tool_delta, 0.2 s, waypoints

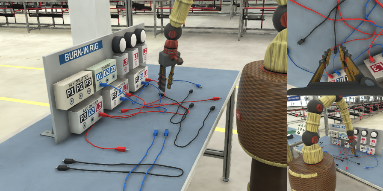R 90 495 1470, -12 98 18, -84 0 -54, 30. Camera 558, -1 35 94, 100 4 0

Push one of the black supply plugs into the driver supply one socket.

R524499508502500505500
